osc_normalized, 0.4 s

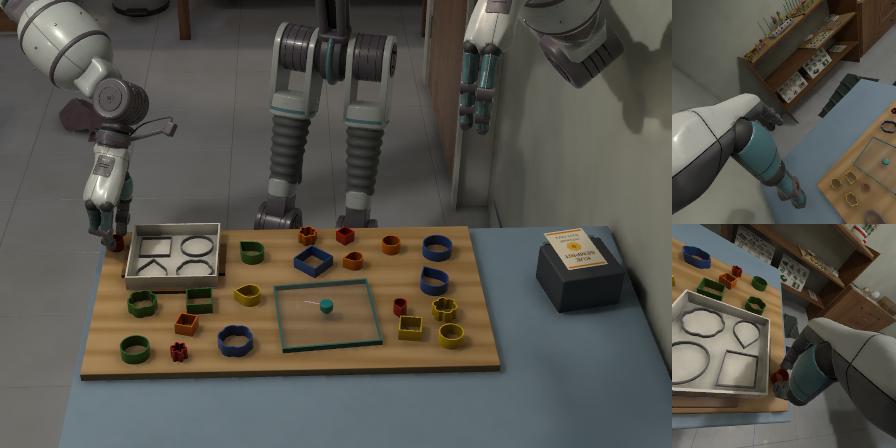R 625 -232 827, 0 0 -100, 100 -6 0, 12, tips 21 34 153, 23 79 155, 9 54 85. L 714 441 1279, 0 0 -100, -100 0 0, 119, tips 21 13 152, 30 -130 154, 6 -130 154. Base. Camera 2160 613 2077, -79 -21 -58, -27 96 1

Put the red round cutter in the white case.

[-0.017, 0.046, 0.230, 0.000, 0.000, 0.000, 1.00, 0.000, 0.000, 0.000, 0.000, 0.000, 0.000, 0.001, 0.006, -0.014, 0.000, 0.000, 0.000, 0.000, 0.000, 0.000, -1.00, 0.000, 0.000, 0.000, 0.000, 0.000, 0.000, 0.000, 0.000, 0.000, 0.000, 0.000, 0.000]
